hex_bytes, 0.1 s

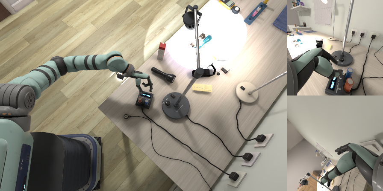R 7 463 -282, 20 -7 98, 98 4 -20, 81, tips 13 -10 103, 18 89 104, 3 90 105. L 23 807 285, 27 64 -72, -94 3 -33, 14, tips 13 -21 104, 12 -58 106, 6 -36 62. Camera 1546, 1 95 31, 100 -1 0

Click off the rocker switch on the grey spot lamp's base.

8008007FF8008008000008008008008008008008008008007E56E284681C7C77E0D45800800800800800800800800800
